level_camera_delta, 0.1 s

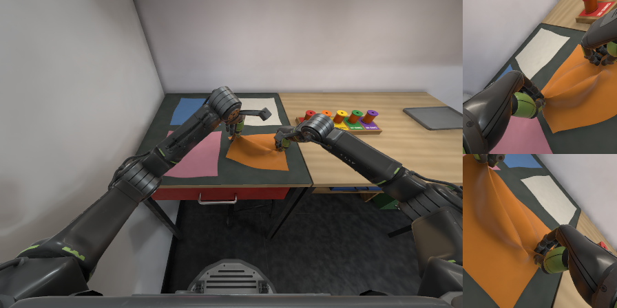R 201 489 457, 0 100 2, -25 -2 97, 1, tips 16 42 122, 21 57 124, 4 60 125, -13 54 122, -28 56 109. L 25 414 457, 0 100 1, -24 1 -97, 0, tips 16 -46 121, 16 -60 126, 4 -54 123, -12 -51 122, -27 -53 110. Base. Head 0 49. Camera 1323, 0 75 66, 100 0 0

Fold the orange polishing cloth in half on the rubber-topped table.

R501495500500500500499t500508497i501496499m500497499r500500500l500501500 L500500500500500500500t503478488i503522491m500505498r500500500l500500500 B500500500
